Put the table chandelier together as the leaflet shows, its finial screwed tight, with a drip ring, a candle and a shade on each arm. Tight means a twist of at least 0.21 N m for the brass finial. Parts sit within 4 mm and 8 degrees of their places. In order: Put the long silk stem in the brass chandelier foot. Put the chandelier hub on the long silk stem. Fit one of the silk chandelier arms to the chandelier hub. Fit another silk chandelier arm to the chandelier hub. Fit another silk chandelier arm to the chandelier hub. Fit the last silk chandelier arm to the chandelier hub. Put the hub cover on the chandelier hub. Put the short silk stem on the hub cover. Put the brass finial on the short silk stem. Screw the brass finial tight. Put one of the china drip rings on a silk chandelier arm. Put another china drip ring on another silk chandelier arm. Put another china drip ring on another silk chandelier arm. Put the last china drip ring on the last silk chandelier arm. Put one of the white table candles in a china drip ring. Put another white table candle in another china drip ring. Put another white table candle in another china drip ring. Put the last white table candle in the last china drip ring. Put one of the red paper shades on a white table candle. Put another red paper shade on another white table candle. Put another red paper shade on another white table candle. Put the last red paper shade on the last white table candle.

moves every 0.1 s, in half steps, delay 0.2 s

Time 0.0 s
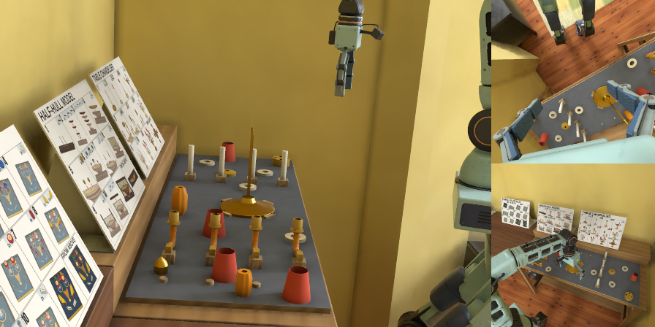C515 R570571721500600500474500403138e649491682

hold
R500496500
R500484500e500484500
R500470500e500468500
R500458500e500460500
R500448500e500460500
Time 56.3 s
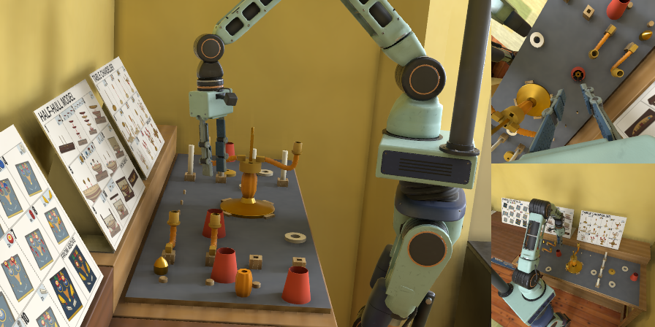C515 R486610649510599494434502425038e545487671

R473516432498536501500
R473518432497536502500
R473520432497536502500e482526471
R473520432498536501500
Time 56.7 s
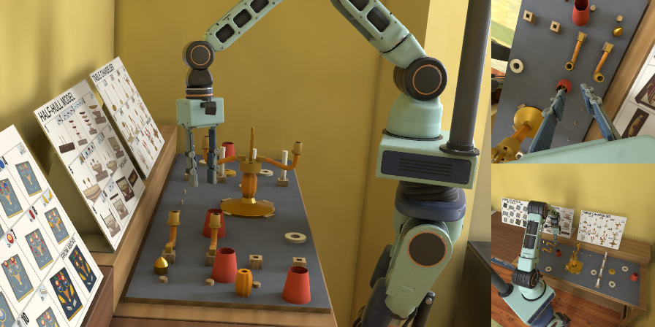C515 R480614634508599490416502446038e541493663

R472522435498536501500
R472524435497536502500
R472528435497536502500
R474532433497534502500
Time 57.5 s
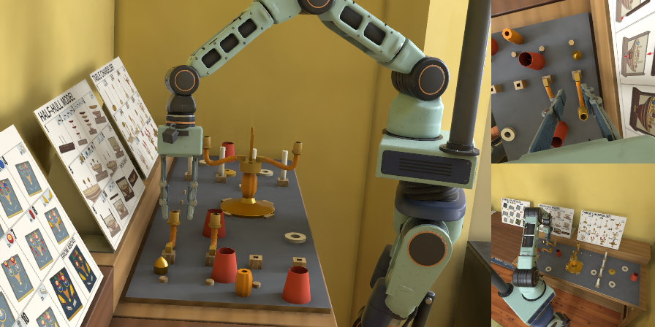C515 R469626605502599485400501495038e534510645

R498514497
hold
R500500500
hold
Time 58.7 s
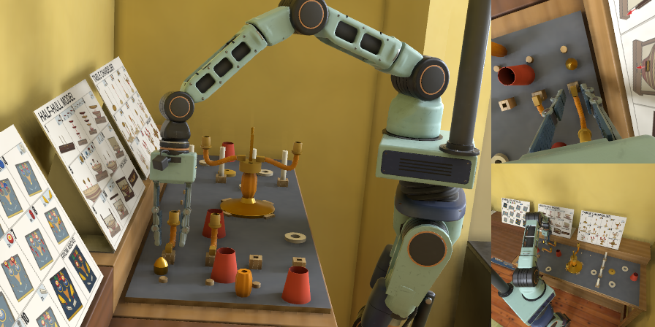C515 R468638601501599484400501499038e532517643

R500502500
hold
R500500500500500500469
hold
hold
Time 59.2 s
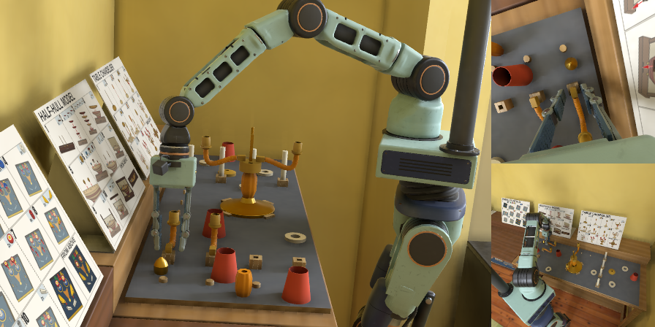C515 R468639601500599484400500499038e531518643

hold
hold
hold
hold
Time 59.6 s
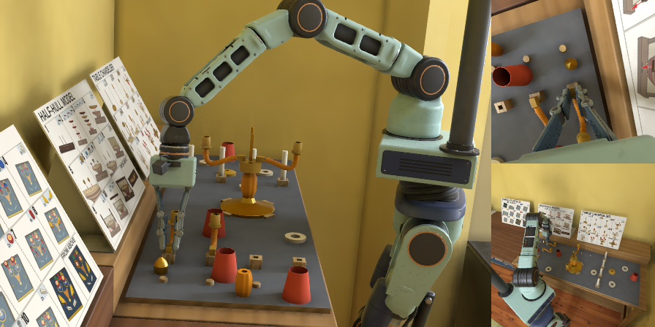C515 R467639601500599484400500499013e531518643

hold
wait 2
R500488500
R501474502
R501458502
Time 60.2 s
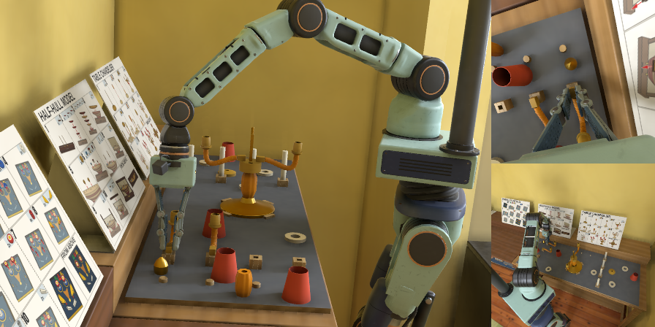C515 R467639601500599484400500499013e532518643

R504448507502496499500
R513440525502482499500
R522440545500466500500
R525450553500452500500
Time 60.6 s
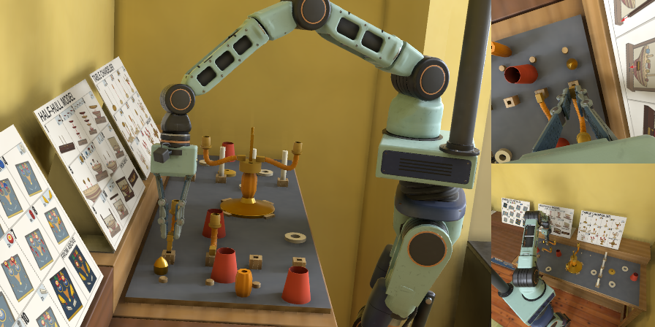C515 R468629603501599484400500496013e534510645

R525462550502444499500
R524470549503440498500
R525474550503438498500
R527476549502438499500
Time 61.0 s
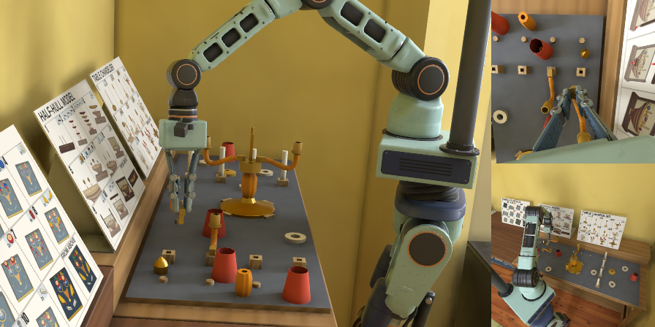C515 R474619614506599486409500459013e537501655

R525478550500440500500
R525478550502440499500
R525478550502438499500e510480538
R526480552502438499500
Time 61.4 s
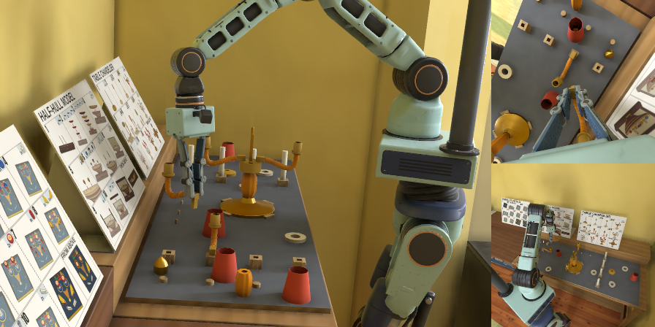C515 R479614625511599491437500422013e539496662

R525482553500440500500
R526482552500440500500
R526482552502438499500
R526482552502438499500
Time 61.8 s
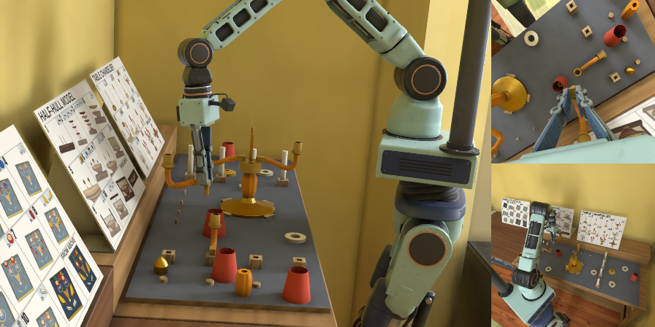C515 R484610637513599497479500402013e542491670

R526484552500440500500
R526484552500440500500
R527486554500438500500
R526486552500440500500
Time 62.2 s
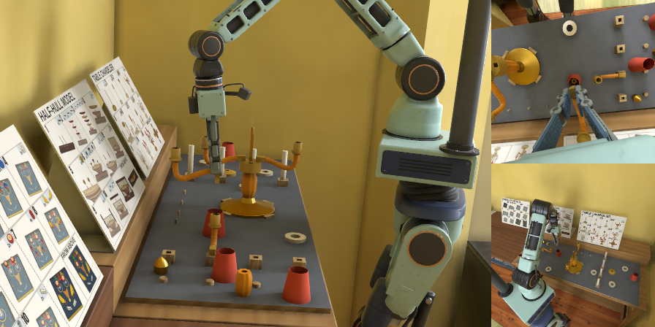C515 R490606648512599503526500403013e548485677

R526486552500440500500
R526486552500438500500
R525488553500438500500
R526488555500440500500
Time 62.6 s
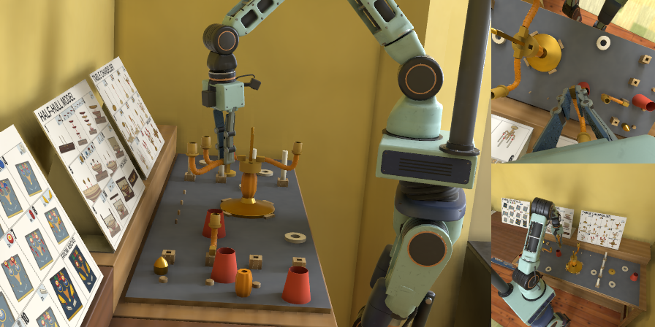C515 R495603660509599508567500425013e555480684

R527488554500440500500
R527490554500440500500
R528492555499442498500
R531494563499448498500
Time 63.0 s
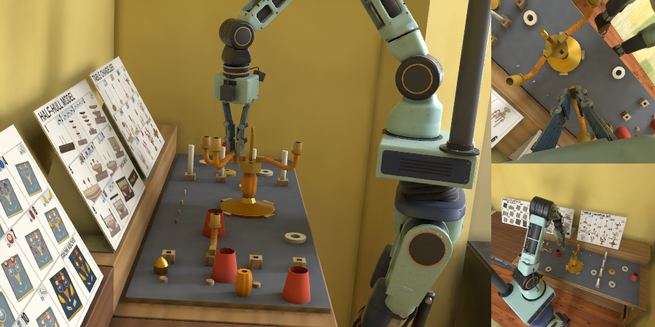C515 R502600674503599511595501469013e563475690

R532496565499458498500e544486531
R525504550500476500500
R515510531500490500500
R506508510
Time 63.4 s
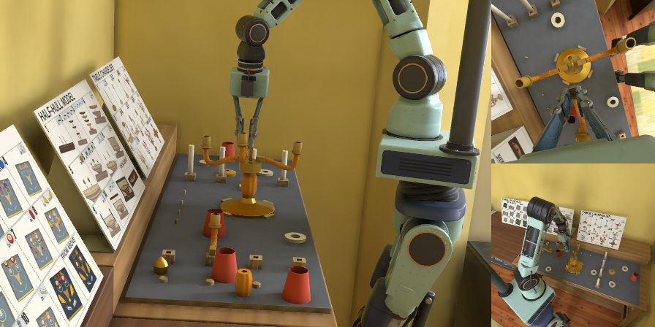C515 R507599686500599510600500498013e572472696

R501502502
hold
R500500500
hold
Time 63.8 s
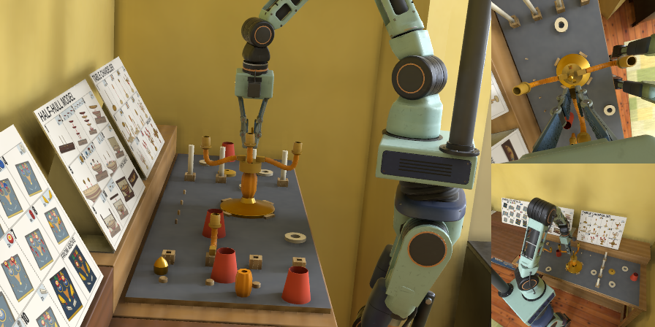C515 R509601688500599510600500501013e572472696

hold
R503506505499500503500
R506512513502500506500
R507514515500498507500
R508514512500498507500
R504512507
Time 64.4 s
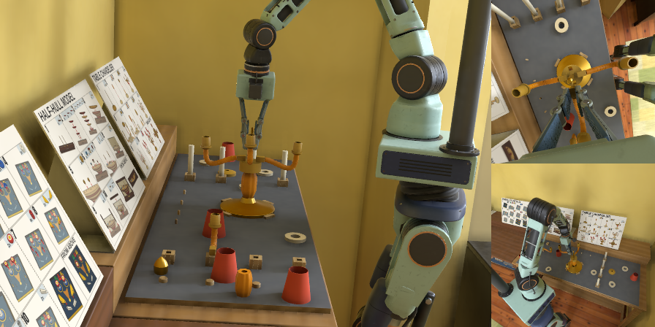C515 R509602690497599511600503501013e573471696

R501510502
R500510500
R500510500
R500510500
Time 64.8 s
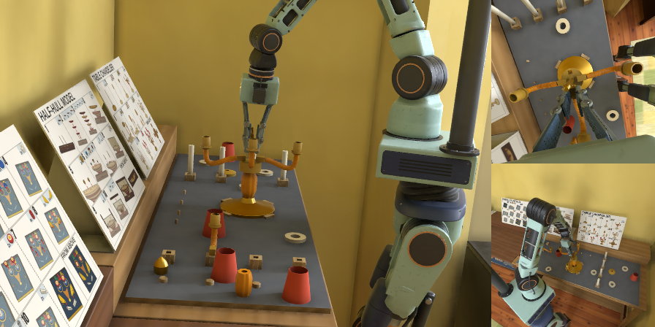C515 R510605691495599511600505502013e573472697

R500510500
hold
hold
hold
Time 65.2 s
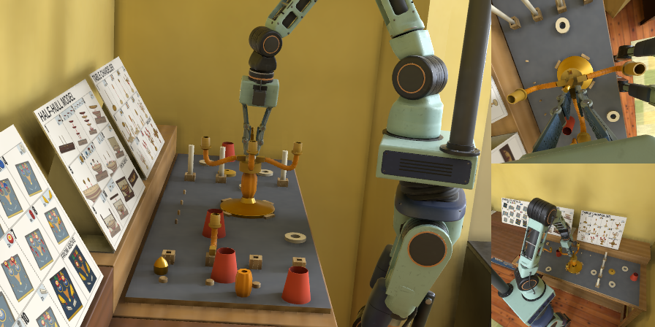C515 R510606691494599511600505502013e572472697

R500502500
R500496500
R501484497
R501474494
R500476493
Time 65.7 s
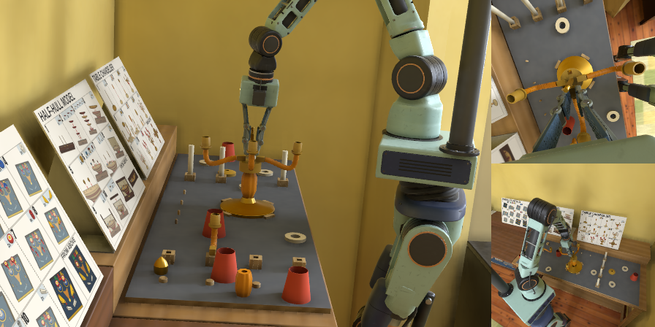C515 R510605691495599511600505502013e573471696

R500484493
R500492496499498498500
hold
R500500500
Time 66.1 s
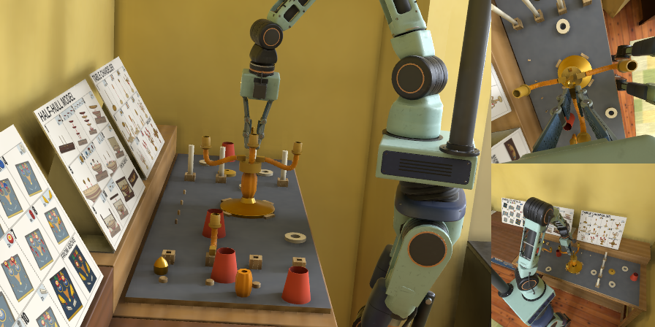C515 R510601690495599511600505502013e576470695

hold
hold
R499506503
R499514506
R500518507497502499500
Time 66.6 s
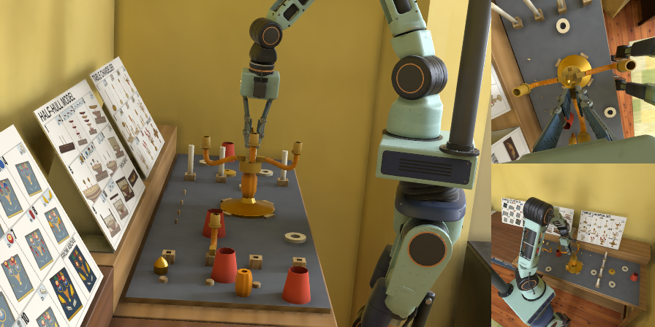C515 R510601690495599510600505502013e575470695

R500516507
R500512504498500501500
R500510500
R500510500
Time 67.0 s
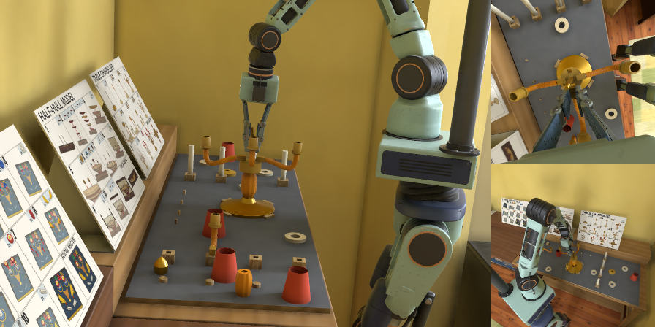C515 R510604691495599509600504502013e573471697

R500510500
R500510500
R500510500
hold
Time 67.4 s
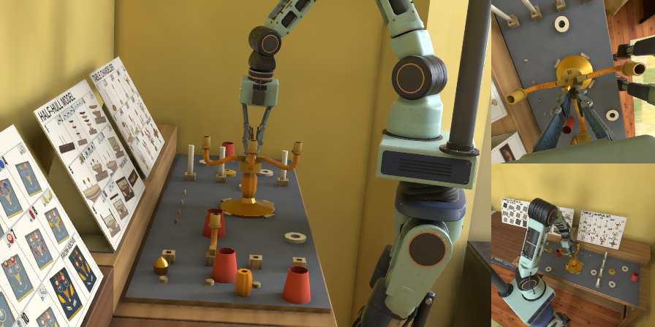C515 R510606691495599509600505502013e572472698

hold
hold
R500504500
R500510500
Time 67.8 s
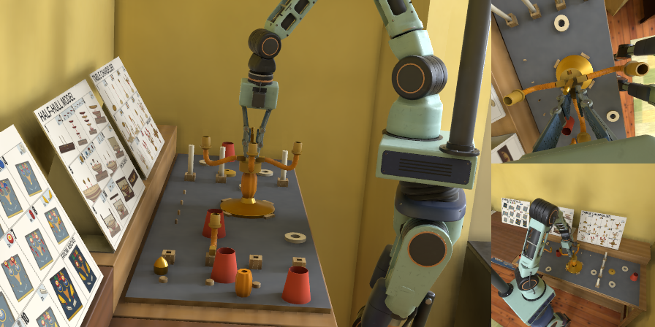C515 R510607691495599509600505502013e571473698

R500514500
R500516500
R499514498
R499512498
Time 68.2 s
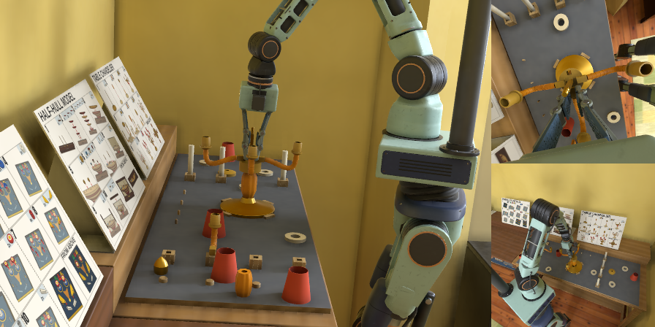C515 R510610691495599509600505502013e569474698

hold
R500508500
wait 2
R500508500499500498517
hold
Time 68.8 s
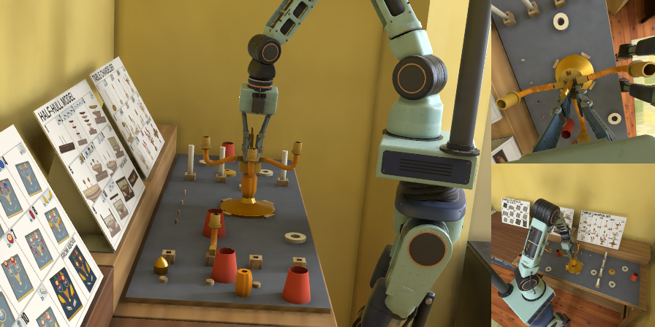C515 R510611691495599509600505502013e568474698

R500506500498500501500
hold
hold
R500500500
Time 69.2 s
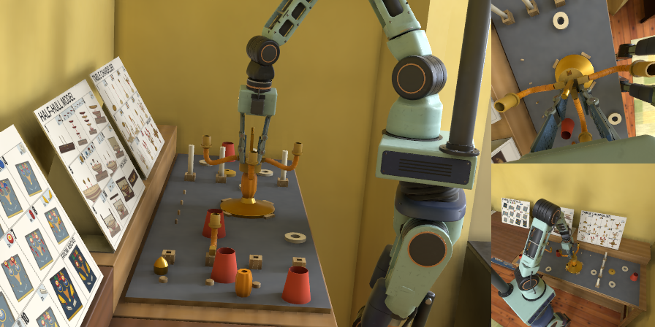C515 R510612691495599509600505502030e568474698

hold
hold
R500488500
R500470500
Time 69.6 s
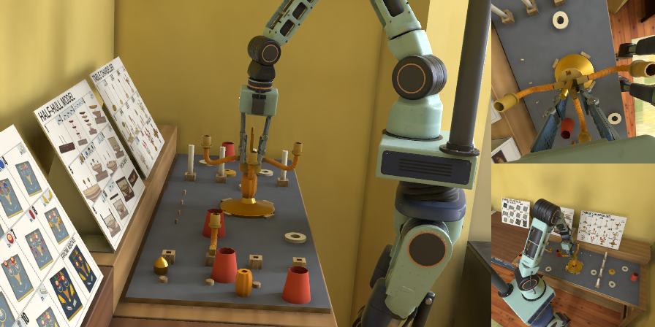C515 R510612691495599509600505502030e568474698

R497444495
R495424484499500498508
R492420462496500498500
R486428438494500499500
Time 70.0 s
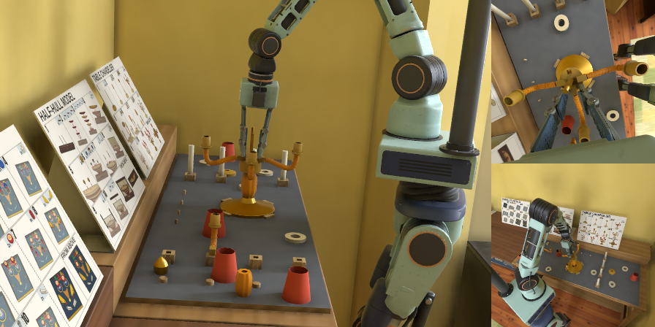C515 R510603690495599509600505502030e575470696

R479452416492500498500
R476476399492500498500
R475502395492500498500
R474516393492500498500
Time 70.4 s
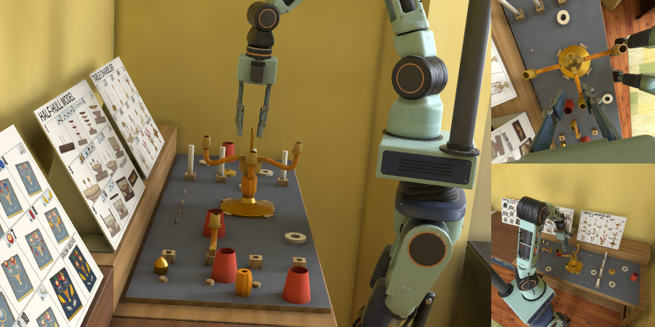C515 R507589675496600504600504501038e577468691

R475526397492498498500
R476534399490498499500
R477542401490500499500e434536490
R477546405490500499500
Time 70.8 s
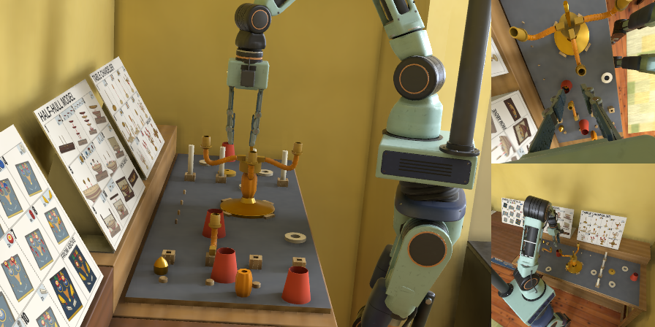C515 R501594649498600498600502502038e565474688

R478550407491500501500
R480552409491500501500
R479556411493500500500
R478560414491500501500
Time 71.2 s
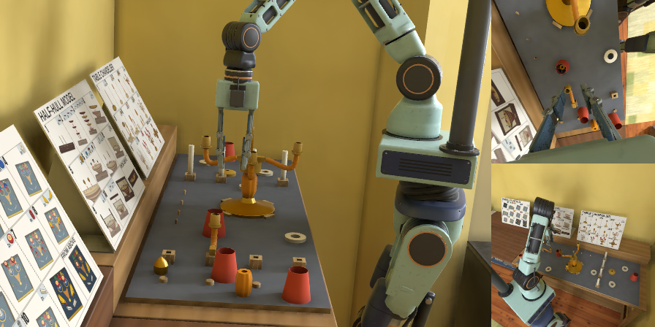C515 R497605628499600492600501502038e550483682

R479566416490500499500
R482570419491498501500
R483572433494500502500
R487568447496500500500
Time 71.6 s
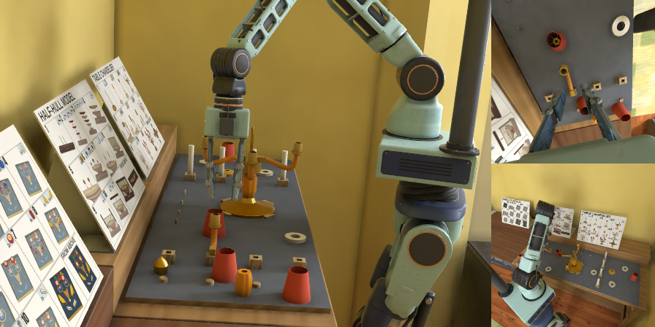C515 R494617612501599487600499502038e538496672

R492550469
R496532486
R498516497
hold
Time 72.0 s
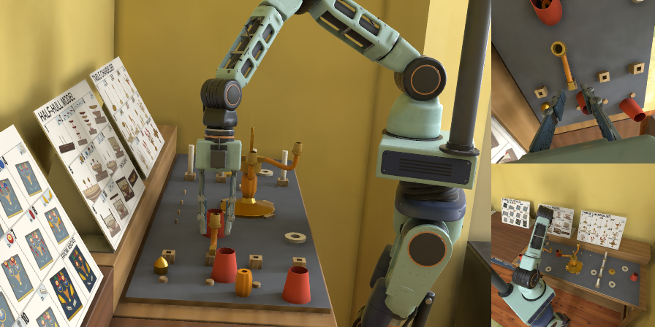C515 R491630602501599485600499502038e532505665

hold
hold
hold
R500506500
R500514500498500501500
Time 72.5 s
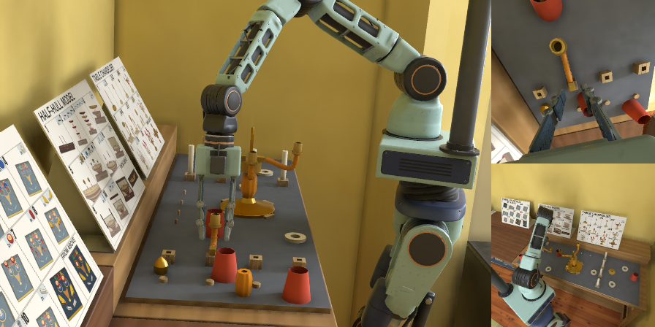C515 R491632602501599485600500502038e532505665

R498524501
R498530501500502500500
R497528499
R497518499
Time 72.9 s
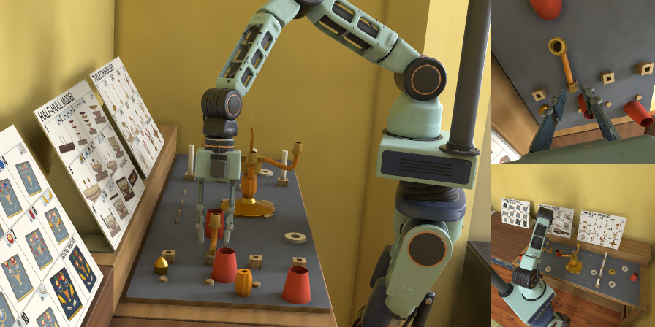C515 R491635602500599484600500502038e530508665

R500508500
hold
hold
R500500500500500500469
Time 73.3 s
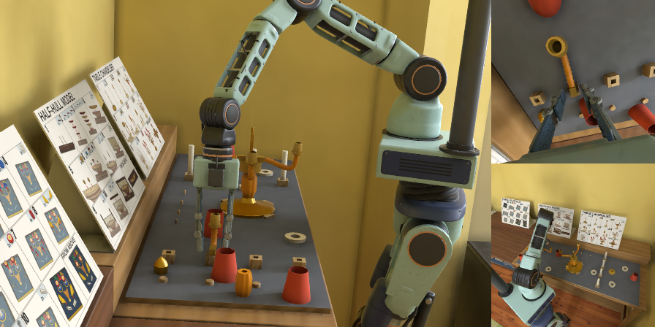C515 R491639602500599484600500501038e530510664

hold
hold
hold
hold
